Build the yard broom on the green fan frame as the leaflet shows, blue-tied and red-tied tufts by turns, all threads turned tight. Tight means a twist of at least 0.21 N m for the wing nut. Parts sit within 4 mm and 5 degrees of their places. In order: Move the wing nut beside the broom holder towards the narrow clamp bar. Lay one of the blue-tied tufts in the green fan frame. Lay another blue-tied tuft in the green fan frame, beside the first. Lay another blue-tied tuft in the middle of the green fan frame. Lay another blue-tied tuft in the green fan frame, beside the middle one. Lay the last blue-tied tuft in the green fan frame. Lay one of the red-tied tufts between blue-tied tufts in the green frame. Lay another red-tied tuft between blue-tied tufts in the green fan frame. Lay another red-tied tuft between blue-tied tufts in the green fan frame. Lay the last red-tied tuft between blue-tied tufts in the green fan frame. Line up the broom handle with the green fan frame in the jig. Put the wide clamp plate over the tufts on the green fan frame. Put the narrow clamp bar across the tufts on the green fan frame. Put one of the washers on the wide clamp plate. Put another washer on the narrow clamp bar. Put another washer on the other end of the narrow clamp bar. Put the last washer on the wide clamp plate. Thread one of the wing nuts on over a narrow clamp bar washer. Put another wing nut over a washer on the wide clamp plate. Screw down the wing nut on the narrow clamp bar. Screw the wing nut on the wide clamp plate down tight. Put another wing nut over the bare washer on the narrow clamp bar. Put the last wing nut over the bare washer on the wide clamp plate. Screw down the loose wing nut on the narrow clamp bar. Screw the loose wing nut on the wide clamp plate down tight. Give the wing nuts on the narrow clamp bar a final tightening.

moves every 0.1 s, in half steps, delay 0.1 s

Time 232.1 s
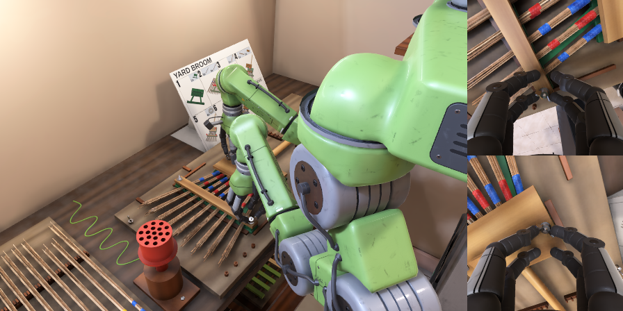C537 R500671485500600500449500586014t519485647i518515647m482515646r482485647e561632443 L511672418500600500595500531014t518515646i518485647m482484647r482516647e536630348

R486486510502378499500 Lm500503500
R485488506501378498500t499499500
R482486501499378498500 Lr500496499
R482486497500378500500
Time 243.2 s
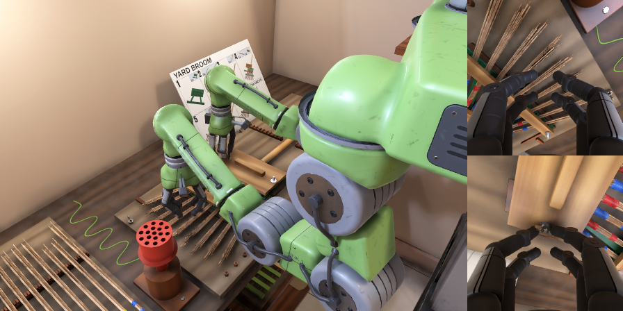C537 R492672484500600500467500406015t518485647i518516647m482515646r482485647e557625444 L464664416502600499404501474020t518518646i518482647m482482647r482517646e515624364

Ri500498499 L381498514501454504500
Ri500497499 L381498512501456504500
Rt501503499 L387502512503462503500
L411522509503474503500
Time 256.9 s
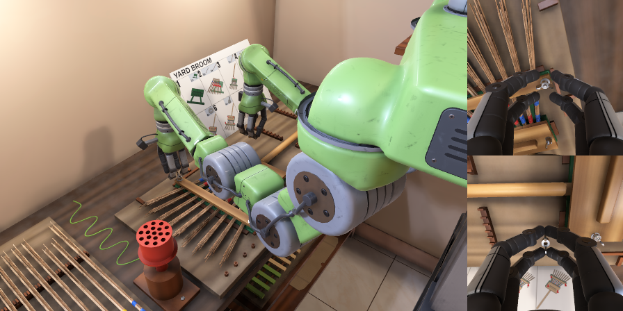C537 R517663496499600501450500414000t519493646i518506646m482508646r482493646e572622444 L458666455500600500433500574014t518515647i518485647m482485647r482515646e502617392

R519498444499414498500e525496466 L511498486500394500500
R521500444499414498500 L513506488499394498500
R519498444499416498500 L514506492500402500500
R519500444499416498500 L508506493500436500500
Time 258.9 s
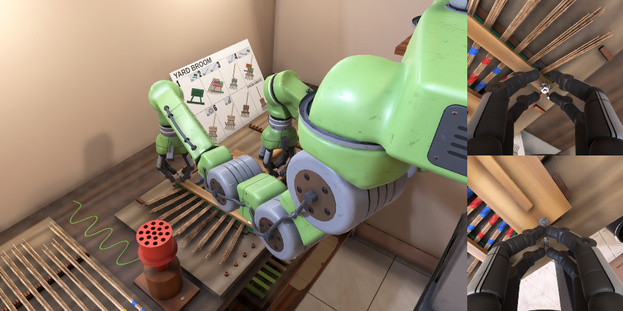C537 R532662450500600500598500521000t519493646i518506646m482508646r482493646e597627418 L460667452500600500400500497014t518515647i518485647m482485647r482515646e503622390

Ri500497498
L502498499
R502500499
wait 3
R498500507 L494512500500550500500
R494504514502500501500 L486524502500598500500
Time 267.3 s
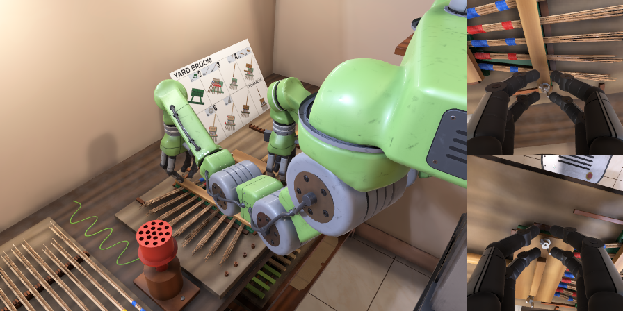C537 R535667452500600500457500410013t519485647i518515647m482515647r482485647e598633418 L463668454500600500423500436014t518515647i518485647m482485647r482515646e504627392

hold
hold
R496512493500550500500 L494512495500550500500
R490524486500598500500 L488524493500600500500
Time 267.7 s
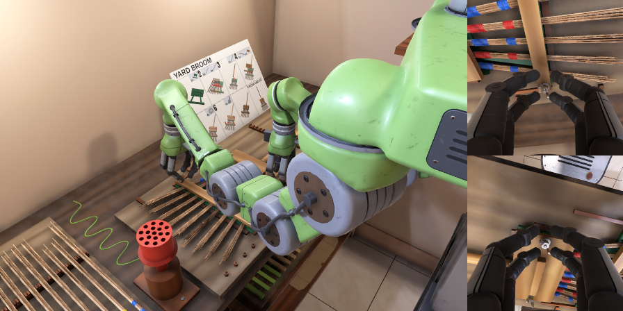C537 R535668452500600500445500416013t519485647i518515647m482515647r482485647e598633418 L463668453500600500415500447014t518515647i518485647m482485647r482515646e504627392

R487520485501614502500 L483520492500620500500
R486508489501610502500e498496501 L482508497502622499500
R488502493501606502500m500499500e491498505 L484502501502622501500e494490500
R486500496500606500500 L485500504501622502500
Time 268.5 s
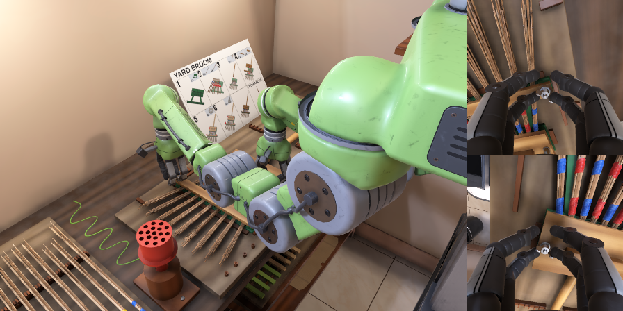C537 R528671450500600500418500557013t519485647i518515647m482516647r482485647e595631419 L456671456500600500467500594014t518515647i518485647m482485646r482516647e500620394

R491498511500606500500e485498506 L501498516501620502500
R495498510501590502500e487510506 L504498515501622502500r500499500
R500494500501512502500m500498499e495514504 L508498514500622500500
R507490490500430500500 L512498513502622499500m500501500r500498499
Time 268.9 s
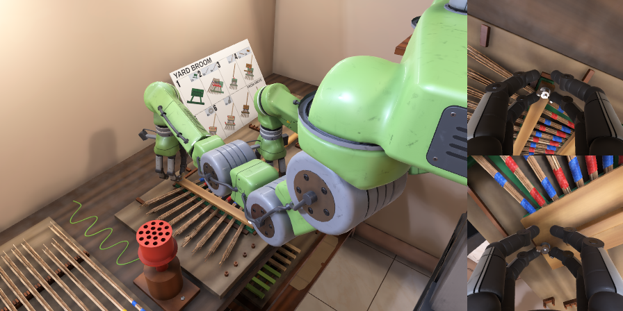C537 R527671452500600500461500592013t519485647i518515647m482516647r482484647e593631420 L456671459500600500543500590014t518515647i518485647m482485646r482516647e500616395

R514488483500388500500m500498499 L515498510502622499500
R517488487502378499500m500501500 L516498506500606500500
R518488491502378499500 L504494499501522502500
R519488494500380500500 L491490492500432500500
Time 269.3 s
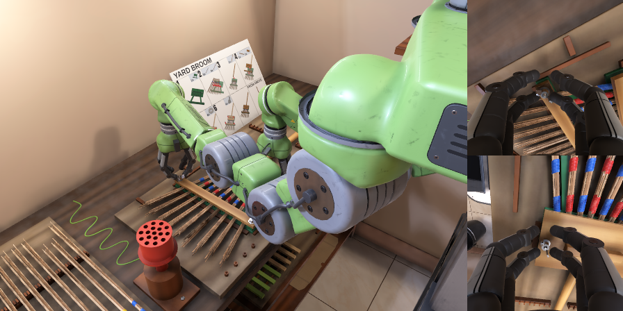C537 R530668450500600501403499525013t519485647i518515647m482515646r482485647e595633419 L459671461500600500592500540014t518515647i518485647m482485646r482515647e501612397

R518488499499380498500 L486486487500386500500m500501500r500499499
R518490503499378498500 L489486482500378500500
R517492508499378498500 L494488481502378499500r500501500
R515494510500378500500 L496488480500378500500
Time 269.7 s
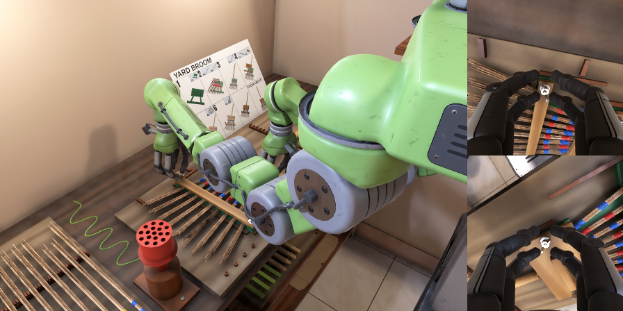C537 R533666450500600500420500440013t519485647i518515647m482515646r482485647e598632418 L456668458500600501530499595014t518515647i518485647m482485646r482514646e500615395

R512498513502378499500 L500488479500378500500
R508500514502378499500 L505488480500378500500
R504498515502378499500 L510492483500378500500
R501500516500380500500 L512494484499380498500
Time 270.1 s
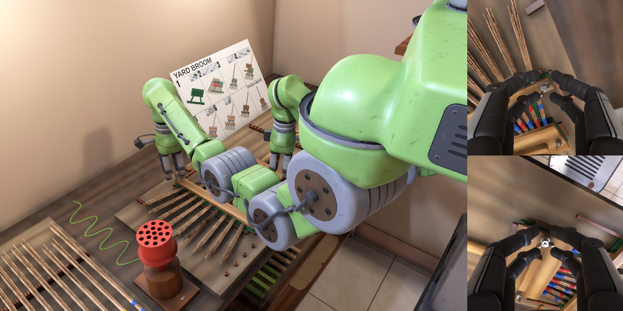C537 R535666454500600500497500400013t519485647i518515647m482515646r482485647e598632418 L457666455500600501443499582014t518515647i518485647m482485646r482515646e501620393

R496504516500380500500 L515498487499380498500
R494508514502386499500 L518498491499378498500
R494504508502428499500 L519500494498378499500
R499500502502472499500 L520500498498380499500
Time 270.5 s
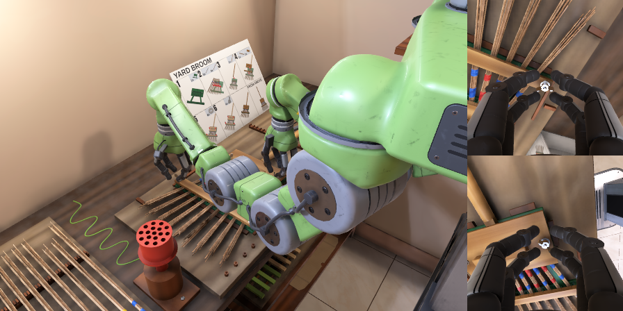C537 R534667457500600500566500425013t519485647i518515647m482515646r482485647e595633420 L460666453500600501400500507014t518515647i518485647m482485646r482515646e503625391

L520504503500380500500
L518506505500388500500
L511504503500428500500
L504500499500472500500
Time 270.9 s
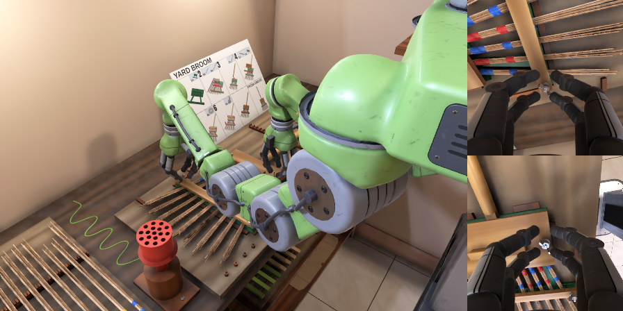C537 R534667457500600500568500426013t519485647i518515647m482515646r482485647e596633419 L463667454500600500422500438014t518515647i518485647m482485646r482515646e504628392

hold
hold
R505512490500550500500 L492512494500552500500
R508524483499600502500 L485524492500602500500
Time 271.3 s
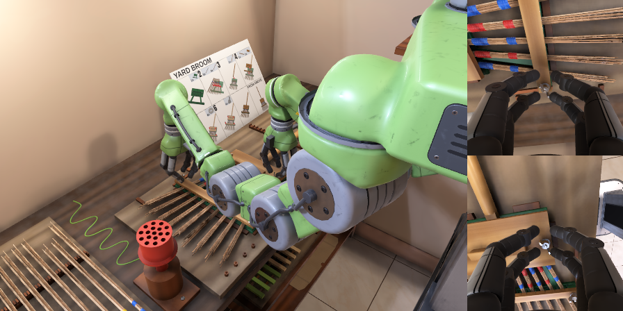C537 R534668456500600500557500418013t519485647i518515647m482515646r482485647e596633419 L462668453500600500415500447014t518515647i518485647m482485646r482515646e504628392

R507520481501620502500 L483520492500620500500
R503506480500620500500m500499500e512488492 L484506496500620500500e496496499
R499502482500622500500 L485502500500622500500
R494502481498622501500e500502500 L483502505500622500500
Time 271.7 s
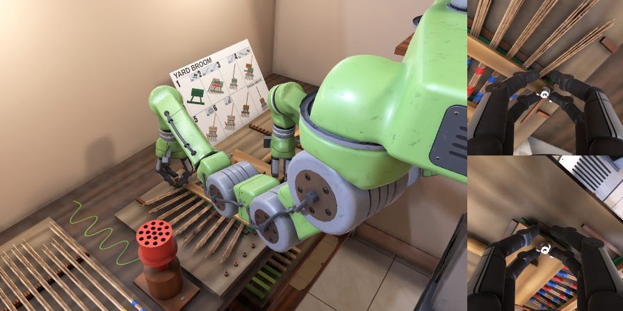C537 R535671453500600500483500401013t519485647i518515647m482516647r482485647e599631417 L459671453500600500402500522014t518515647i518485647m482485646r482516647e503627391

R491500484498622501500 L486500508500622500500m500499500
R488500487500622500500m500498500e492504502 L489500512500622500500r500499500
R486498489500622500500e489506505 L492498515502622501500r500498500
R485498492500622500500 L496498516502620501500
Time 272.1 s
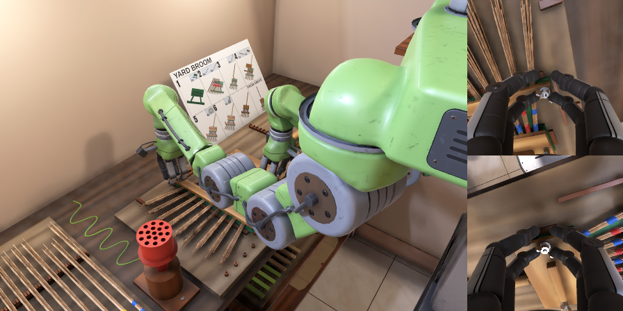C537 R532671450500600500407500462013t519485647i518515647m482516647r482484647e599631417 L456671456500600500467500594014t518515647i518485647m482484646r482516647e500622394

R484500496500622500500e485498506 L500498515501620502500
R484500501501622502500e481508508 L504498515501622502500
R485498504499622502500r500501500 L508498514500622500500m500501501
R488500508498622501500e483498507 L510498514500622500500
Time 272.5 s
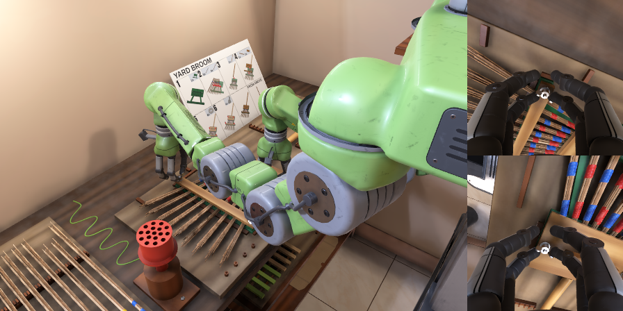C537 R528671450500600500413500549013t519485647i518515647m482516647r482484647e596630419 L456671460500600500553500585014t518515647i518485647m482484647r482516647e500617396

R488500510500622500500m500498499e482508509 L515498510502622499500m500502500
R491498511501604502500m500497499 L514498506502604499500r500497499
R500494500501522502500 L504494499500522500500
R509490487500434500500r500502499e500518500 L493490492500434500500e495488497
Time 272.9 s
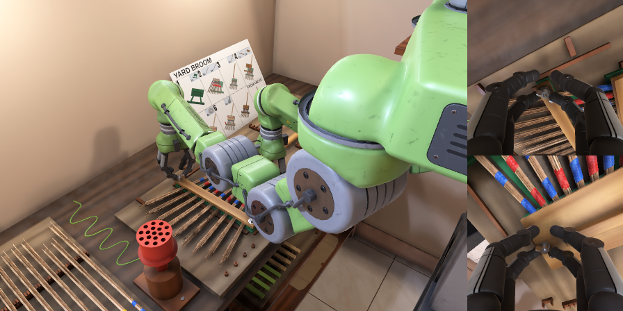C537 R527671452500600500455500590013t519485647i518515647m482515647r482485647e594630420 L459671461500600500592500540014t518515647i518485647m482485647r482515647e501614397

R512486484502388499500r500501499e501522498 L488486487501388502500m500501499e492492494
R515488487502378499500e509508495 L489488482500378500500r500501500
R519488492500378500500m500501500r500499500e509498495 L492486481500378500500m500499500e493506498
R519488494499378498500e510494497 L496486480500378500500e497514490
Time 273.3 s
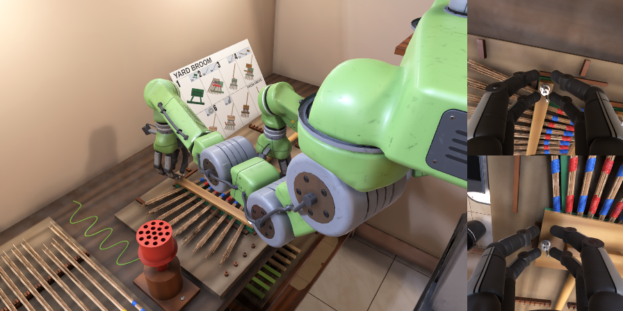C537 R530668450500600500403499525013t519485647i518515647m482513646r482486646e596633419 L456669458500600500530500596014t518515647i518485647m482486646r482514646e500614395

R519488501499378498500 L503486480500378500500
R518488503500378500500 L506490479500378500500
R517492508500380500500 L507492481500378500500
R515496510501380498500 L512496484499378498500
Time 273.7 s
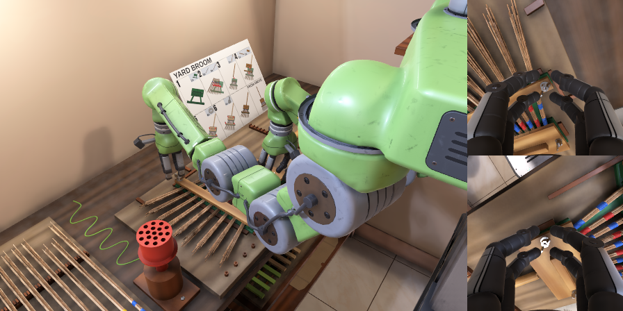C537 R533666450499600500420499440013t519485647i518515647m482514646r482485646e598632418 L456666455500600501444499583014t518515647i518485647m482485647r482515647e501620393

R512498513502378499500 L515498487499378498500
R508500514500378500500 L518498491500380500500
R505500517500378500500 L519500494500380500500
R501500516502378499500 L520500498499380498500
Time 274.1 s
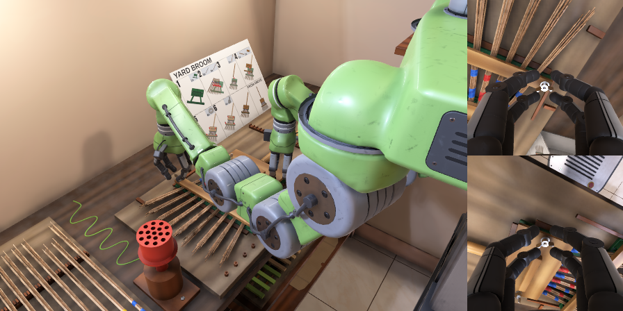C537 R535666454500600500497500400013t519485647i518515647m482514646r482485646e598632418 L460666453499600501400499508014t518515647i518485647m482485647r482515647e503625391

R496502516502378499500 L520504503499378498500
R494506514502386499500 L516506506499386498500
R496506507500428500500 L509506504499428498500
R498502501500474500500 L504500501500474500500
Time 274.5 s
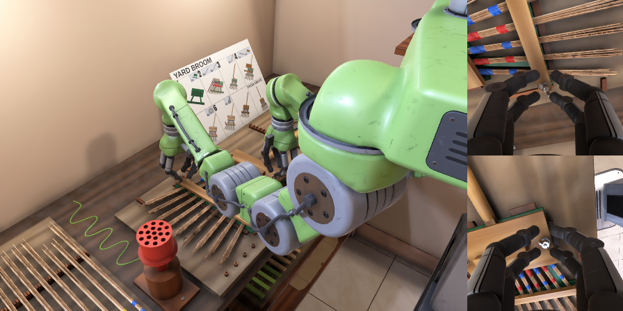C537 R534667457500600500564500423013t519485647i518515647m482514646r482485646e596632419 L463667454500600500420500440014t518515647i518485647m482485647r482515647e504628392

hold
hold
R505512490501550502500 L494512493500550500500
R508524485500600500500 L486524489500600500500
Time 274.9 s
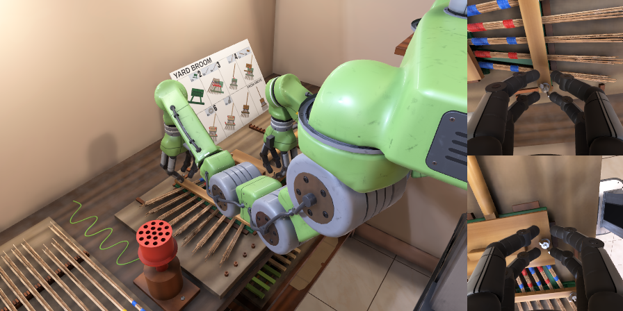C537 R534668456500600500557500418013t519485647i518515647m482514646r482485646e596633419 L463668454500600500415500447014t518515647i518485647m482485647r482515647e504628392

R507520481500620500500 L485520492500622500500
R503508480500620500500e514492492 L484506496500622500500
R501502481500622500500e507496496 L484502501500622500500e494486502
R495500483500622500500e501500498 L483500505501622502500e487484506
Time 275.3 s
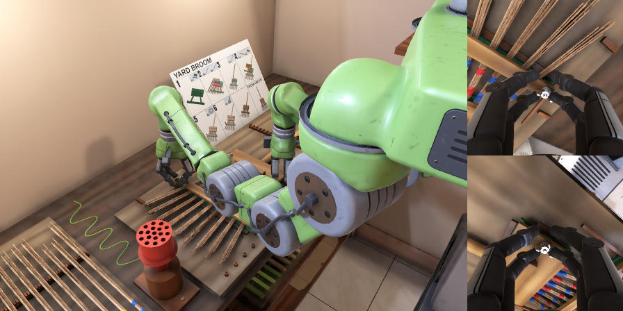C537 R535671453500600500472500404013t519485647i518515647m482515647r482485646e600631417 L459671453500600500405500533014t518515647i518485647m482485647r482516647e502626392

R491500484500622500500 L486500508501622502500m500501500r500498500
R489500484500622500500e492498502 L489498512500622500500
R486500487500622500500m500499500e487508506 L492498515500622500500
R483500492499622502500e485506506 L496500516502622499500e496486507
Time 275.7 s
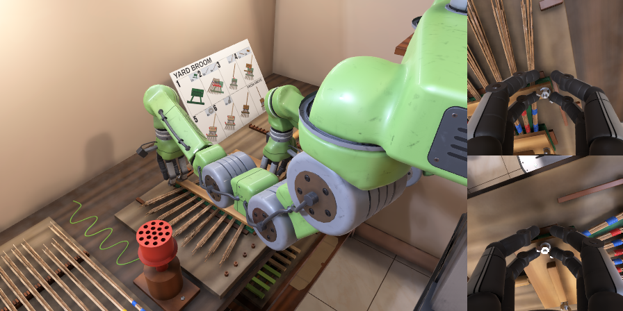C537 R532671450500600501408501462013t519485647i518515647m482516647r482484646e599631417 L456671456500600499467501594014t518515647i518485647m482485647r482516647e500621394

R484500496499622502500e485500506 L501498516502620501500m500501499r500498499
R485498500500622500500 L504498515501620502500r500498499
R485498504500622500500r500501501e481498508 L509496516501622502500
R485500506501622502500 L512498513502622499500
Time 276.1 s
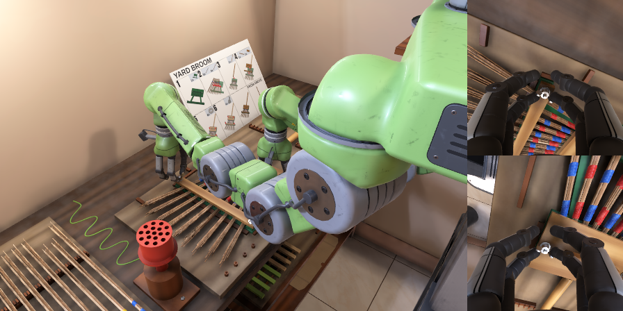C537 R529671450501600500413500548013t519485647i518515647m482516647r482484647e596630419 L456672460500600500553500585014t518515647i518485647m482485646r482516647e500617396

R488498510501622502500m500498500e484504509 L515498510502622499500r500497499
R493498510501606502500r500502500e486508508 L514496506500606500500m500502500
R501494502501522502500r500502499e493514504 L504494499500522500500e501482502
R507490490500432500500m500498499 L491488492500432500500
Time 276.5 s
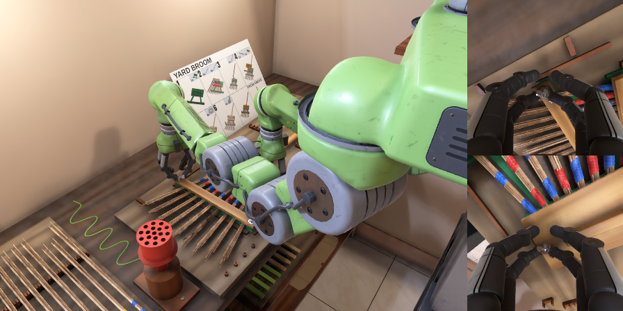C537 R527671452500600500460500592013t519485647i518515647m482516647r482485648e593631420 L459671461500600500594500535014t518515647i518485647m482484647r482515647e501615397

R512488484500388500500m500498499r500501499 L487486485500388500500
R517488487500380500500m500500499r500499500 L489486482500378500500m500499500r500501501
R518488491500378500500m500501500e509500495 L494488481500378500500m500499500
R517488495499378498500e511492495 L499488482500378500500
